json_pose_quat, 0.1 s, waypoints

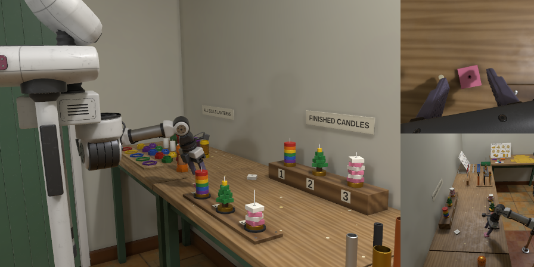R 651 308 62, 35 12 -93, 33 -94 0, 60. Base. Camera 161 -1128 483, 32 93 -17, 94 -33 -3
{"arm": {"position": [0.651, 0.308, 0.062], "rotation": [0.030, -0.969, -0.163, -0.185], "gripper": 0.060}, "base": [0.000, 0.000, 0.000]}

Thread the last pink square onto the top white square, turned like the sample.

{"arm": {"position": [0.651, 0.308, 0.058], "rotation": [0.031, -0.969, -0.159, -0.187]}}
